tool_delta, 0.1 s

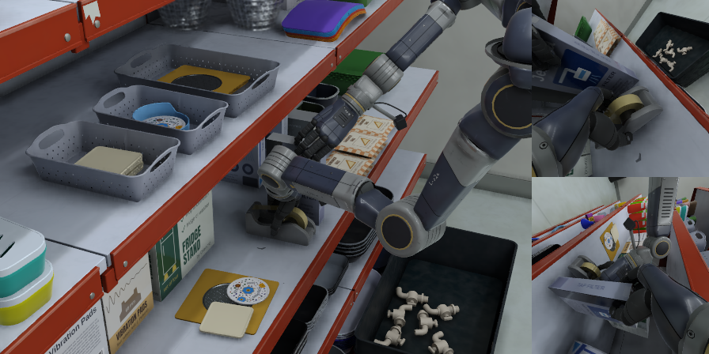R 93 708 1360, -59 76 26, -39 1 -92, 31, tips 15 21 124, 21 67 126, 4 68 125, -12 67 122, -27 64 109. L 25 850 1304, -26 96 8, -38 -2 -92, 55, tips 15 -16 125, 22 -86 125, 4 -86 125, -13 -86 122, -28 -87 110. Camera 879, 0 49 87, 100 1 0

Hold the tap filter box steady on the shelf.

R500500500500500500485t500516497i500492498m500495498r500498499l500500500 L500500501500500500505t500502500i500497500m500497500r500495500l500496499
